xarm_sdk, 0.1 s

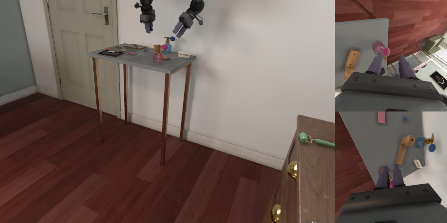R 244 40 1010, 24 40 -89, 71 55 44, 15. L 396 -56 1007, -61 -9 -79, -65 -51 56, 46. Base. Camera -155 -1472 1245, 31 83 -46, 95 -32 6
right.set_servo_cartesian([243.6, 39.6, 1010.3, 153.8, -8.8, 132.1])
right.set_gripper_position(133)
left.set_servo_cartesian([396.3, -55.5, 1007.1, 144.8, 14.6, -61.8])
left.set_gripper_position(413)
base.move(0.0, 0.0, 0.0)

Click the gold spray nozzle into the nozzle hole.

right.set_servo_cartesian([242.3, 40.0, 1010.3, 153.8, -8.8, 132.2])
left.set_servo_cartesian([394.9, -55.1, 1006.1, 144.9, 14.6, -61.7])
base.move(0.0, 0.1, 0.0)
